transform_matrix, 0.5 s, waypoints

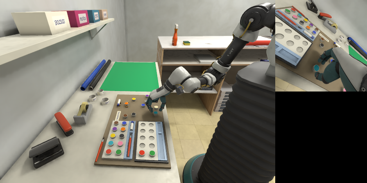R 391 -373 899, 0 0 -100, 77 -64 0, 32, tips 15 23 124, 24 70 126, 6 70 126, -10 40 66, -21 39 59. Base. Camera 820 43 1374, -50 -69 -52, -80 60 -1
matrix: 0.642 0.767 0.002 0.391 0.767 -0.642 -0.004 -0.373 -0.002 0.004 -1.000 0.899; gripper: 0.032; thumb: 0.015 0.023 0.124; index: 0.024 0.070 0.126; middle: 0.006 0.070 0.126; ring: -0.010 0.040 0.066; little: -0.021 0.039 0.059
base: 0.000 0.000 0.000

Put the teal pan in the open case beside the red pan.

matrix: 0.642 0.767 0.002 0.392 0.767 -0.642 -0.004 -0.372 -0.002 0.004 -1.000 0.883; thumb: 0.015 0.022 0.124; ring: -0.010 0.041 0.065
